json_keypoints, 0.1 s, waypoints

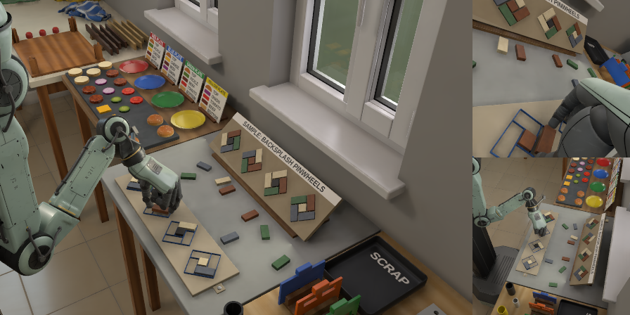R 403 45 40, -10 2 -99, 70 -71 -8, 26, tips 19 25 149, 20 87 150, 8 53 80, -13 50 71. Base. Camera 51 -879 930, 44 67 -60, 84 -53 1
{"arm": {"points": [414.7, 43.2, 159.5, 386.9, 61.5, 41.9, 419.0, 29.0, 38.2], "thumb": [19.3, 24.7, 148.6], "index": [19.8, 86.6, 149.7], "middle": [8.1, 52.8, 80.5], "ring": [-13.2, 49.9, 71.3]}, "base": [0.0, 0.0, 0.000]}

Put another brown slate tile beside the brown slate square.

{"arm": {"points": [416.3, 43.1, 154.1, 393.4, 56.5, 36.0, 415.9, 33.9, 33.4], "thumb": [19.5, 30.1, 147.7], "index": [20.4, 81.6, 148.9], "middle": [8.1, 52.8, 81.4], "ring": [-13.2, 50.0, 71.2]}}
